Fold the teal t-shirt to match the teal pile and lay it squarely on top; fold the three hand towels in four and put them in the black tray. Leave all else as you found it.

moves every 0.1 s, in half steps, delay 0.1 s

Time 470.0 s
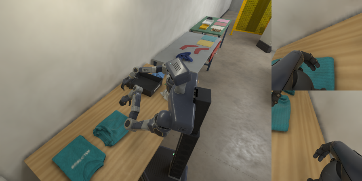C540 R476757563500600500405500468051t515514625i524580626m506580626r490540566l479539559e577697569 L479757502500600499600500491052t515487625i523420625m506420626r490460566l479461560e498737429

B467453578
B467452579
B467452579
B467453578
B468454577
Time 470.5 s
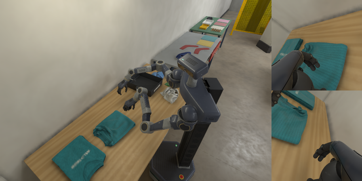C540 R468756546500600500419500441051t515514625i524580626m506580626r490540566l479539559e562697582 L488756489500600500598500521052t515487625i523420625m506420626r490460566l479461560e528738424

B469456574
B470458570
B472461565
B475465559
B477469552
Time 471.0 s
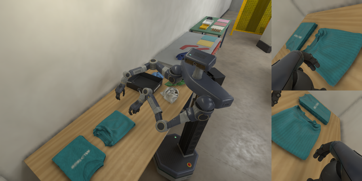C540 R465756529500600500439500421051t515514625i524580626m506580626r490540566l479539559e546696589 L500757479500600500588500547052t515487625i523420625m506420626r490460566l479461560e557738428

B480473545
B484478537
B488484528
B491489519
B495494510
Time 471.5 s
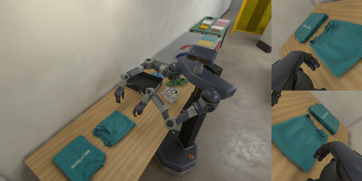C540 R465757519500600500452500412051t515514625i524580626m506580626r490540566l479539559e535696591 L508757476500600499579500561052t515487625i523420625m506420626r490460566l479461560e572738434

hold
hold
hold
hold
hold
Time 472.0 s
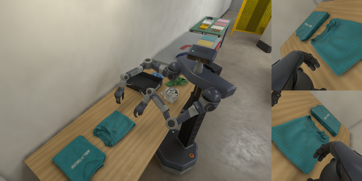C540 R465757518500600500454500411051t515514625i524580626m506580626r490540566l479539559e534696591 L509757475500600500578500562052t515487625i523420625m506420626r490460566l479461560e574738435

R495508496499502502500 L490508503499498502500
R486520489496502502500 L476520505498498503500
R480528487495504504500 L470528507496498505500
R478530486495504504500 L468532509495496506500
R481534488495504504500 L470536510495496506500
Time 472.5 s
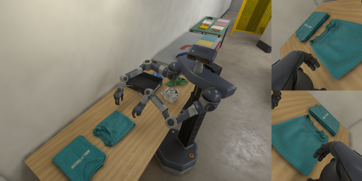C540 R463760517499600498453498412051t515514625i524580626m506580626r490540566l479539559e533700590 L505760476499600498578502563052t515487625i523420625m506420626r490460566l479461560e573737437

R481538488494506505500m500499500 L471538508496496509500t500499500i500501500m500501500
R484542488494506505500e495532486 L474540508496496509500
R486544489494506505500e498534486 L479544504495496506500
R490544493494506505500e501540488 L484546501495498506500
R495544494494504505500e506542489 L491546498497498508500
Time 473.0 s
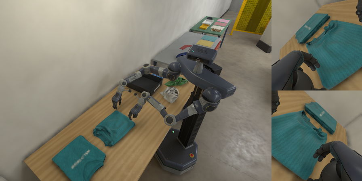C540 R457771513495600492449491415051t515514625i524580626m506579626r490540566l479539559e532710586 L496771479493600493575510566051t515486625i523420625m506420626r490460566l479461560e573738443

R499546494495502504500e502538487 L497546498498498506500
R499546494 L500544497
R501546496 L501546496
R501542496 L501542496
R501538498 L502538497
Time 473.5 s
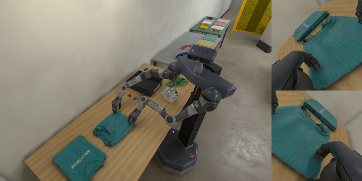C540 R455786512493599488447486416051t515514625i524580626m506579626r490540566l479539559e533719583 L494785478489599490573514567050t515486625i523420625m506421626r490460566l479461560e575741445

R503532500 L503532500
R503518500 L503518500
Rm500500499 Lm500500499
Rt500501500
Ri499500500
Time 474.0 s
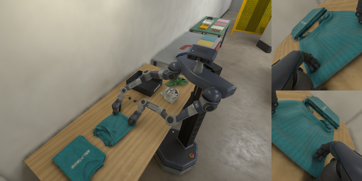C540 R455792511492599488447486416051t515514625i524580626m506579626r490540566l479539559e533724580 L494792478489599490573514567050t515486625i523420625m506421626r490460566l479461560e576742446

Ri499499500 L501502498
R502500497t500506500i499496500m500497500 L500502497t501494499i500503500m500503500r500500499
R501500496t500514498i500493499m500494499r500500498l500500498 Lt501486498i500507499m500506499r500500497l500500498
R499500494t501525495i499487498m500488498r500500497l501500497 L501500496t502474494i499512498m500512497l500500497
Rt502526493i499485497m500486497r500500497 L501498496t502474494i499514498m500514497r500500497
R501498498t501512497i499490498m500491498r500500497l501501498 L501498496i499512498m500512498r500500497l501500497
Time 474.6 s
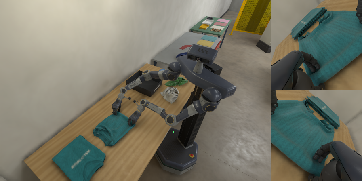C540 R454793511492599488447486416030t516528623i523573625m506573624r490540564l479539558e533724580 L493792477489599491573514567030t516471622i523427624m506426624r490460564l479461558e576742446

R501498498t500502500i500496500m500495500l500500498 L500498497t500494499r500500497
R502498497t499494502i500500501m500500501r500500499l500500499 L500498497t499502502i500504500m500503501r500500497l501499498
R500498497t499490503i501502501m500502502r500500502l500500502 Lt499503502l500500498
R501498496t499487503i501504501m500504502l500500502 L500500497t499505502i500501501m500500501r499500500l501500500
R501498496t499492503i501502501m500502502 L499500494t499509502i501498501m500498501r500500502l500500502
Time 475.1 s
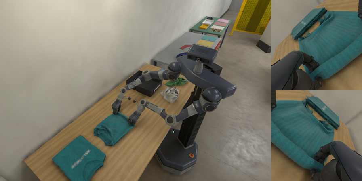C540 R454792510492599488447486416017t516534622i523566624m506566624r491540562l479540556e532724579 L493792477489599491573514567010t516461621i523436624m506436623r491460560l480461554e576742445

R501498496r500500502l500500502 L501498496t499511503i501496501m500496502r500499505l500499504
R499498494t500502501i500498501m500498501r500500503l500499503 L501498496t499507502i501498501m500498502l500500504
Rt501510498i500497499m500496499r500500501l500500501 L498498496t499504502r499499503l500500504
R501498496t501519495i499492498m500492497r500501498l500500498 L498498496t500498500i500503500m500502500r500500502
R501498496t502522493i499490497m499490496r500500497l501500497e494492495 L500500497t501491498m500503499r500501500l500500501
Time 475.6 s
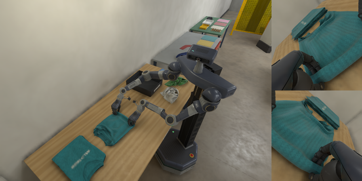C540 R453792509492599488447486417023t515527625i523566626m506566625r491540566l479539559e532724578 L492792476489599491573514567023t515472624i524434625m506434625r490459565l479461558e576742445

R501498496t502518493i499491497m499491496r500500497l501501497e494492495 L500500497t501482495i499506498m500506498r500500497l500500497
R500498497t502518492i499490497m499490496r500500497e495500494 L500498497t502477492i499510497m499509496
R500498497t502521490i498488496m500488495l500500498 L500498497t502476490i498512496m499511495r500500497
R501498496t503527486i498484494m500486494r499500497l500500498 L499498494t504471485i498515494m499514494r500500497l501499498
R499498494t504528485i498483494m499485494l500500498 L498500493t504470484i498515494m499514494l501499498
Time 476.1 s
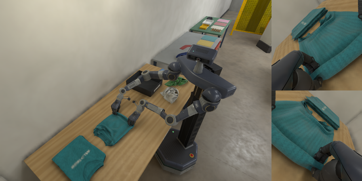C540 R453792508492599488447486416005t516541621i523561624m506560623r491540561l479540555e531723578 L491792476489599491573514567006t516460622i523439624m506440623r490459563l479461557e576741445

Rt504529484i497482493m499484493r500501497l500501498 Li498516494m500514494r500500497l501499498
Rt504530484m499484492l500501498 Lt504469483i497517494m500515493l500500498
Ri497482493m499483492r500501498l500501498 Lr500499497l500500498
Rt504531483i498481493r500501499 Lt504468483i497518493m498516493l500500498
R501500498 Ll500499498
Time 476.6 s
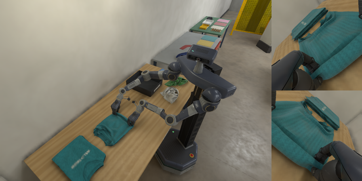C540 R452792508492599488447486416004t516541622i523561625m505559624r490541557l478541552e530723577 L491792475489599491573514567004t516460622i523440624m506442623r490459558l479460553e575741445

Ri497481492m501483491r499501499 Lt505467482m500516492r499499498
Rt504532483i497481492r499501499 Li498519493l500499499
Lr500499499
Rt503533482i496480492r500501500 Lt504466481i497519492m497516492
Rm495483492 Lt503465481m497517492r500499500
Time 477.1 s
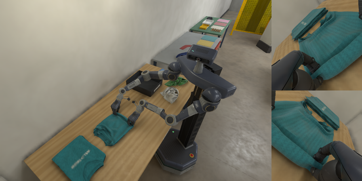C540 R452792508492599488447486416004t518540622i525560625m510558624r490542556l478542551e530723577 L491792475489599491573514567003t517460623i525441625m508443624r490458556l478458551e575741445

Li495519492
R502496497 L501496498m504515492
R502486497503500500500t503534482m495482491 L501486496501500498500
R501474496504500498500 L499474494502500497500
R499466494t503534481i498480491 L499466494502500497500e488484493
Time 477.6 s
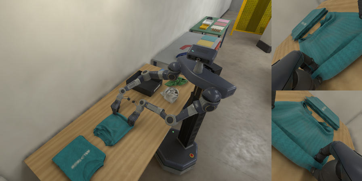C540 R452791508493599489447487416003t517540623i522559625m510558625r490543556l478542551e530722577 L490790475490599491573514567002t515460623i521440625m500445624r490457556l478458551e575741445

R499464494503500500500t503535481i498479491 L501464496502500497500e488482493
R501464496504500498500 L499466494
R501466496 L499468494502498497500
R499468494502500497500m495481490 L500466497
R498466496504502498500 L500466497504500498500
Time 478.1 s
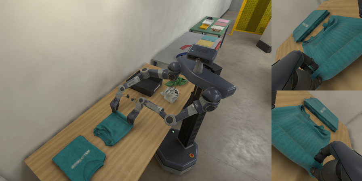C540 R451782506495599492447490416003t517540623i521559625m509558625r490543556l478542551e528715578 L490782473493600493573510567002t515460623i521440625m500445624r490457556l478458551e573738443

R501466496 L499468494
R501468496503500500500e491476496 L499470494501500498500
Ri498479491e492482494 L502480497
R503494500
hold
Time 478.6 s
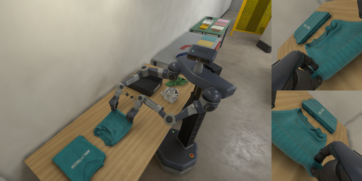C540 R451775506496600494446493416003t517540623i521559625m510558625r490543556l478542551e525709577 L489774473494600495574508567002t515460623i521440625m501445624r490457556l478458551e571735442

R503496500t504536480
hold
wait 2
R504496498 L504498498
hold
hold
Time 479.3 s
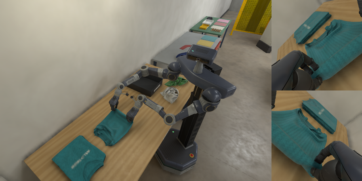C540 R451774506496600494446493416003t516539623i519558625m509558625r490543556l478542551e525709577 L489774473494600495574508567002t515460623i521440625m501445624r490457556l478458551e571735442

hold
R501496498 L503496500
R500482497 L501482496
R498464493 L500466493
R498454493 L500454490
R496450492 L499450492
R494446491 L497446490
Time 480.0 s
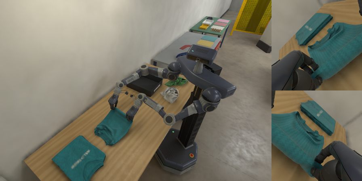C540 R450769505496600494446493416003t516539623i519558625m509558625r490543556l478542551e525706577 L489770472494600495574508567002t515460623i521440625m501445624r490457556l478458551e570733441

R492440491e490470487 L497442488
R494438491e488466486 L497440488
R496436489e491466488 L497438488
R494436488e490468483 L495436486e482464494
R492434487e490470480 L494434485
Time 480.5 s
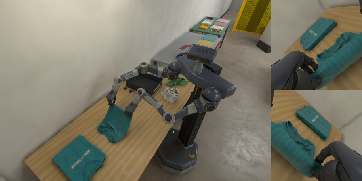C540 R447752502496600494446493416003t516539623i519558625m509558625r490543556l478542551e523697575 L487753469494600495574508567002t515460623i521440625m501445624r490457556l478458551e567727440

R492432487e490468477 L492434484
R492434487e489468474 L494436485
R494434488 L494434488
R496434489 L496434489
R497440490 L499440492
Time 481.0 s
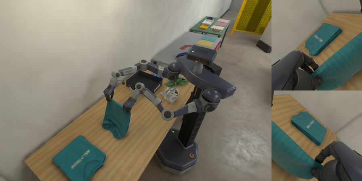C540 R444734499496600494446493416003t516539623i518558625m509558625r490543556l478542551e521688571 L484734465494600495574508567002t515460623i521440625m501445624r490457556l478458551e563716439

R496440492 L499440492
R499444492 L499444492
R500448493e496476479 L499448492
R501452496e497474480 L499452494
R501460496500500500500e497480480 L501460496
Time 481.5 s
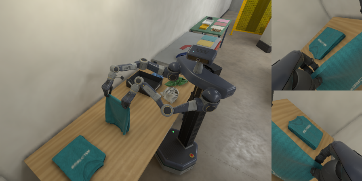C540 R443719497496600494446493416003t516539623i518558625m509558625r490543556l478542551e520681566 L482719463495600495574507567002t515460623i521440625m501445624r490457556l478458551e560706441

R501476498 L502478497
hold
hold
hold
L506498499
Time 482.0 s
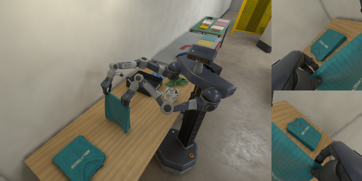C540 R442714496496600494446493416003t516539623i518558625m509557625r490543556l478542551e520678564 L482714463494600495574508567002t515460623i521440625m501445624r490457556l478458551e560702441

hold
hold
R504494498 L504494498
R504484498e498488493 L504484498e500482500
R504468501e498472496 L503468500e500466500
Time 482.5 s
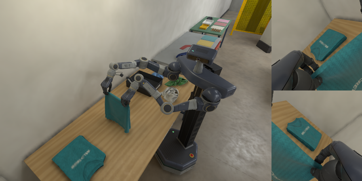C540 R442713496496600494446493416003t516539623i518558625m508557625r490543556l478542551e520678564 L482714463494600495574508567002t515460623i521440625m501445624r490457556l478458551e560702441

R504454501e498460493 L504454498e499454502
R506444499e497458490 L506446499e499450504
R504446498e497458490 L506448499e499452504
R503454500e498460493 L504454498e500454503
R503460500e496462495 L504460498e499458502
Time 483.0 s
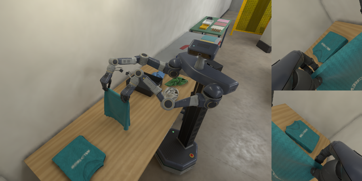C540 R442701496496600494446493416003t516539623i518558625m508557625r490543556l478542551e520667563 L482702463494600495574508567002t515460623i521440625m501445624r490457556l478458551e560691441

R503458500e496460495 L504458498e499456502
R504456498e499460494 L504456498e499456502
R506464499e498466496 L504464498e500462500
R506480499e497478498 L504480498e500476500
hold
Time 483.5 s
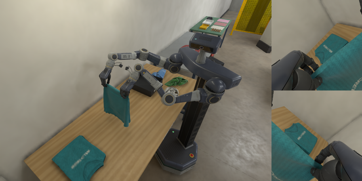C540 R442691496496600494446493416003t516539623i518558625m508557625r490543556l478542551e520655564 L482691463494600495574508567002t515460623i521440625m501445624r490457556l478458551e560679441

R503498500
hold
hold
hold
hold
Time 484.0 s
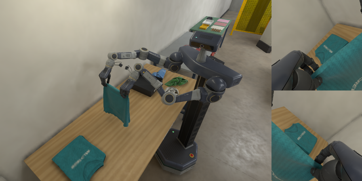C540 R442690496496600494446493416003t516539623i518558625m508557625r490543556l478542551e520654564 L482690463495600495574508567002t515460623i521440625m501445624r490457556l478458551e560679441

hold
hold
hold
hold
L506498499
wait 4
Re495516494
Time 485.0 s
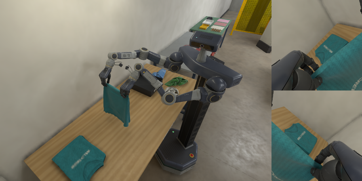C540 R442690496496600494446493416003t516539623i518558625m508557625r490543556l478542551e520654564 L482690463494600495574508567002t515460623i521440625m501445624r490457556l478458551e560679441

Re490526490
Re492532491
Re490532487
hold
hold
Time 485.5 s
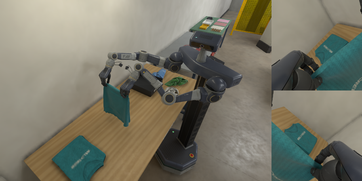C540 R442690496496600494446493416003t516539623i518558625m508557625r490543556l478542551e519660563 L482690463494600495574508567002t515460623i521440625m501445624r490457556l478458551e560679441

hold
B501501499
B504505496
B508510490
B512515484
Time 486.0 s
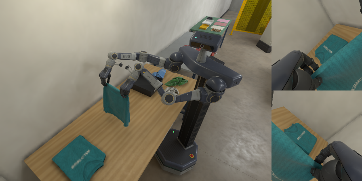C540 R442690497496600494446493416003t516539623i518558625m508557625r490543556l478542551e519661563 L482690463494600495574508567002t515460623i521440625m501445624r490457556l478458551e559679440

B516520479
B521526475
B525531470
B529535465
B532538461
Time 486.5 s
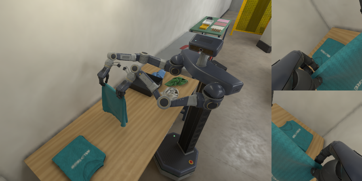C540 R438690497496600494439493421003t516539623i518558625m508558625r490543556l478542551e520661556 L475690460494600495580508560002t515460623i521440625m501445624r490457556l478458551e550679431

B535541457
B538545454
B541548451
B543550449
B544551447
